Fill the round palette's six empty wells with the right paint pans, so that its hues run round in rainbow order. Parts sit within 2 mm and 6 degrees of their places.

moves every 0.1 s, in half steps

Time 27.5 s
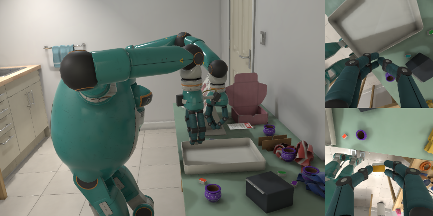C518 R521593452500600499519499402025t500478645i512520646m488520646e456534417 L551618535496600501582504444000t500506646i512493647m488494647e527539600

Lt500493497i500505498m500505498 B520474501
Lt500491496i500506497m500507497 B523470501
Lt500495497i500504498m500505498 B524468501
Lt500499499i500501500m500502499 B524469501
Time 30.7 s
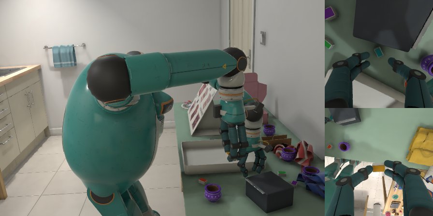C518 R542594425500600499520499402025t500478645i512520646m488520646e476534391 L577652499499600500415499448041t500530645i512471647m488472647e545569562

L502516499
hold
hold
hold
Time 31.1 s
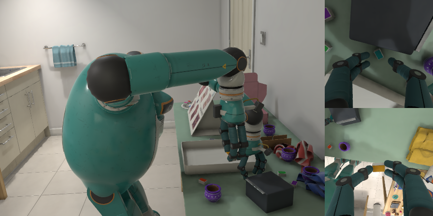C518 R542594425500600500520500402025t500478645i512520646m488520646e476534391 L577654499500600499414500448041t500530645i512471647m488472647e545570561

L498510504
L497522507
L495530508
L496530505502502499500i500501500m500501500
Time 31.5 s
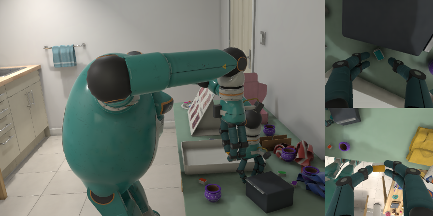C518 R542594425500600500520500402025t500478645i512520646m488520646e476534391 L576659500500600500414500448041t500530645i512471647m488472647e545573562

L497528502t500497499i500503499m500503499
L498524501500500500500t500497500i500504500m500504500
L501518502t500496500i500505500m500505500
L500510500t500496500i500504500m500504500
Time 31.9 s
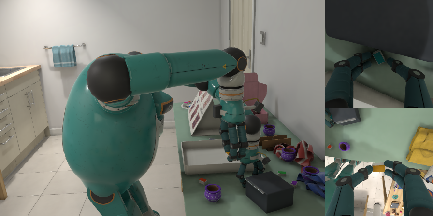C518 R542594425500600500520500402025t500478645i512520646m488520646e476534391 L576664500500600500414500449035t500527645i512475647m488475647e544576561

L500506500t500496500i500505500m500505500
L500502500t500496500i500505500m500505500
Lt500496500i500505500m500505500
Lt500496501i500505500m500505500
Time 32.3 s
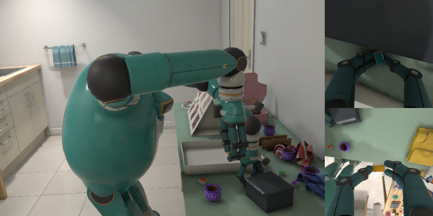C518 R542594425500600500520500402025t500478645i512520646m488520646e476534391 L576664500500600500414500449024t500522645i512481647m488481647e544576561

Lt500496501i500505500m500505500
Lt500496500i500505500m500505500
Lt500495500i500505500m500505500
Lt500499500i500502500m500505500
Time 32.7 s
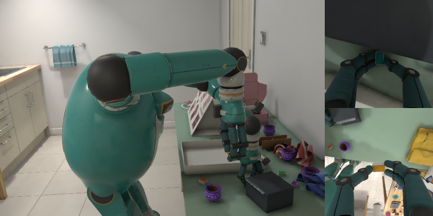C518 R542594425500600500520500402025t500478645i512520646m488520646e476534391 L576664500500600500414500449016t500519646i512485647m488486647e544576561

Lt500497499i500502499m500502499
L495498503500494500500t500493497i500505498m500504498
L490496506500488500500t500489496i500508497m500506497
L483496511500482500500t500488496i500508497m500508497
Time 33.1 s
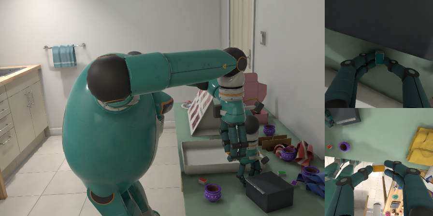C518 R542594425500600500520500402025t500478645i512520646m488520646e476534391 L574664501500600500418500443015t500518645i512485647m488486647e544575562

L476498515500474500500t500489496i500509497
L472500515500468500500
L470500516501466502500e509482522
L470500516499468503500e508482521
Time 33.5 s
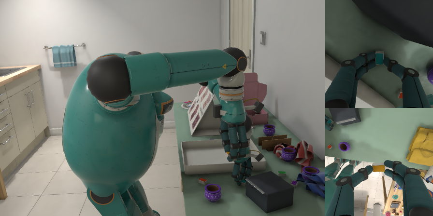C518 R542594425500600500520500402025t500478645i512520646m488520646e476534391 L568664505500600500433500425014t500517645i512486647m488486647e546572567

L475500516500472500500
L481500512500478500500
L486506508501486502500
L493504504501494502500
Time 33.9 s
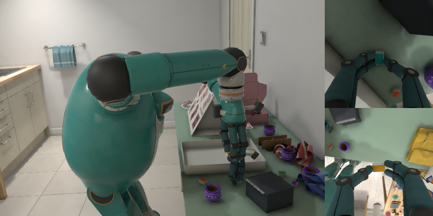C518 R542594425500600500520500402025t500478645i512520646m488520646e476534391 L564664507500600501445500417014t500517645i512486647m488486647e547571570

L498502501500498500500
hold
L500500500
Lt500492497i500506498m500506498
Lt500497499i500502499m500502499
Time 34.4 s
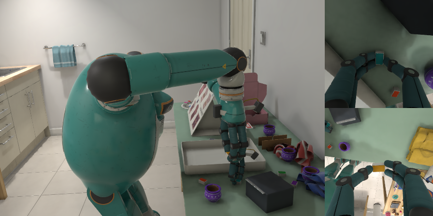C518 R542594425500600500520500402025t500478645i512520646m488520646e476534391 L564664507500600500445500416014t500517645i512485647m488486647e547571571

Lt500501500i500499500m500499500
Lt500502500i500498500m500498500
Lt500503500i500497500m500497500
Lt500504500i500496500m500496500
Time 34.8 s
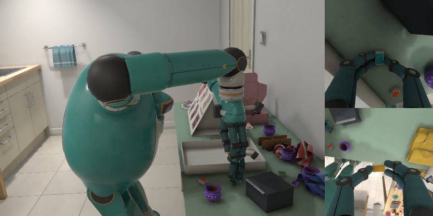C518 R542594425500600500520500402025t500478645i512520646m488520646e476534391 L564664507500600500445500416020t500520646i512483647m488484647e547571571

Lt500504500i500495500m500494500
Lt500502500
Lm500497500
hold
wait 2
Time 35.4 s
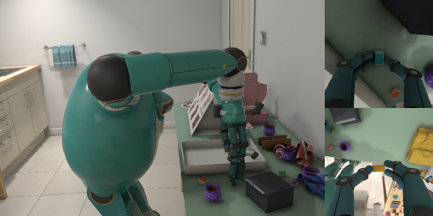C518 R542594425500600500520500402025t500478645i512520646m488520646e476534391 L564664507500600500445500416027t500523646i512479647m488479647e547571571

L500488500t500507500i500493500m500493500
L500476500500496500500
L500460500498478501500
L499450498495454503500
